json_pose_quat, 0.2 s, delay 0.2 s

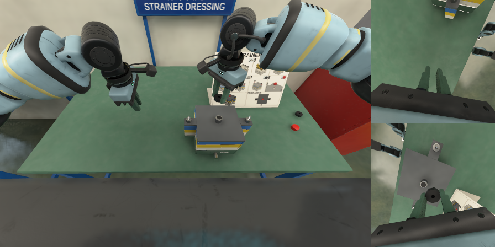R 498 -125 254, 0 0 -100, 83 56 0, 33. L 465 174 245, 15 -1 -99, -99 -1 -15, 16. Base. Head 0 54. Camera 150 0 570, 58 0 -81, 0 -100 0
{"right": {"position": [0.498, -0.125, 0.254], "rotation": [0.002, 0.468, 0.884, -0.001], "gripper": 0.033}, "left": {"position": [0.465, 0.174, 0.245], "rotation": [0.051, -0.708, 0.702, -0.057], "gripper": 0.016}, "base": [0.000, 0.000, 0.000], "head": [-0.001, 0.950]}

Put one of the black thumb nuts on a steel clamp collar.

{"right": {"position": [0.485, -0.079, 0.254], "rotation": [0.000, 0.332, 0.943, 0.003], "gripper": 0.000}, "head": [-0.003, 0.950]}
